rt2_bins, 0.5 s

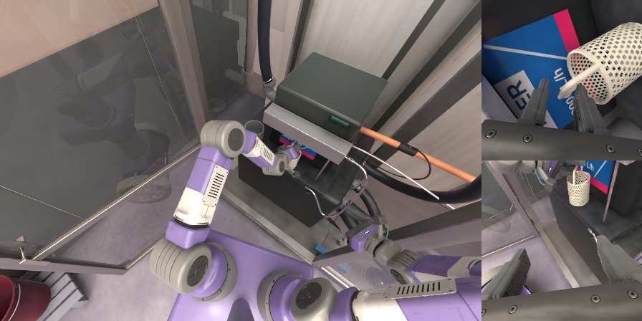R 324 -242 215, 58 60 -56, 71 -70 -1, 94. L 619 -47 143, 83 -31 -46, -17 64 -74, 36. Camera 35 22 916, 49 16 -86, 32 -95 0

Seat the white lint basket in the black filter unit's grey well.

0 128 128 128 128 128 128 0 136 127 124 128 128 128 159
